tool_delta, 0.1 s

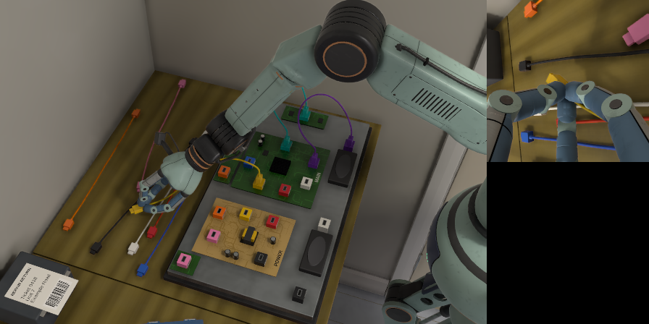R -204 1042 768, -72 65 -23, 62 76 21, 0, tips 0 -10 146, 5 1 147, -8 3 147. Base. Camera 1907, 0 76 65, 100 0 0

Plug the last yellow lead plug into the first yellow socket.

R500486485496501485500t500504498i491496495m509496495 B500500500
